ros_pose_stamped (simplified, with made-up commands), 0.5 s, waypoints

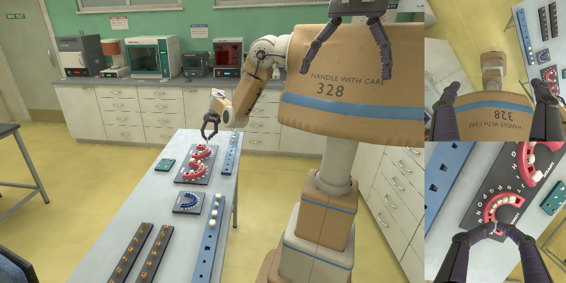R -158 -630 95, 20 -17 -96, 74 -62 26, 0, tips 0 -8 145, 0 8 146. L 280 -43 576, 0 0 -100, 0 -100 0, 126, tips 0 75 146, 0 -74 147. Base. Camera 839 -35 679, -77 -44 -46, -48 88 -3
right_pose: {position: {x: -0.1577, y: -0.6299, z: 0.0951}, orientation: {x: 0.899, y: 0.418, z: 0.057, w: 0.120}}
right_gripper: {position: 0.0000}
right_thumb: {thumb_x: 0.0000, thumb_y: -0.0077, thumb_z: 0.1446}
right_index: {index_x: 0.0000, index_y: 0.0081, index_z: 0.1456}
left_pose: {position: {x: 0.2803, y: -0.0431, z: 0.5755}, orientation: {x: -1.000, y: 0.000, z: 0.001, w: 0.001}}
left_gripper: {position: 0.1261}
left_thumb: {thumb_x: 0.0000, thumb_y: 0.0746, thumb_z: 0.1460}
left_index: {index_x: 0.0000, index_y: -0.0740, index_z: 0.1466}
base: {forward: 0.0000, left: 0.0000, turn_left: 0.000}

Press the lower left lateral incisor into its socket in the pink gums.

right_pose: {position: {x: -0.1601, y: -0.6293, z: 0.0884}, orientation: {x: 0.897, y: 0.416, z: 0.061, w: 0.135}}
right_thumb: {thumb_x: 0.0000, thumb_y: 0.0163, thumb_z: 0.1306}
right_index: {index_x: 0.0000, index_y: -0.0290, index_z: 0.1196}
left_pose: {position: {x: 0.2804, y: -0.0430, z: 0.5755}, orientation: {x: -1.000, y: 0.000, z: 0.001, w: 0.002}}
